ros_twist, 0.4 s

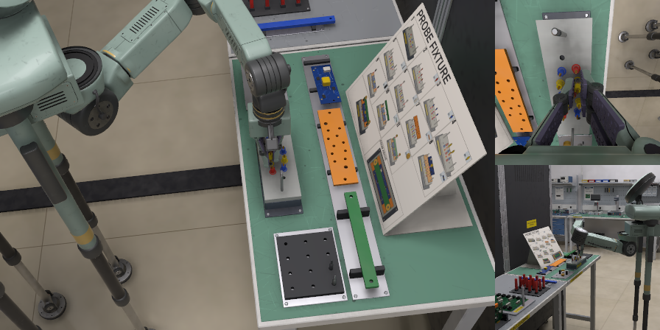R 545 -254 888, 0 0 -100, -91 41 0, 8. Camera 201 -952 1918, 23 55 -81, 89 -45 -6

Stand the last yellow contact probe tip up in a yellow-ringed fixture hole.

twist: {linear: {x: -0.001, y: 0.002, z: -0.008}, angular: {x: 0.00, y: 0.00, z: 0.00}}
gripper: {position: 0.000}
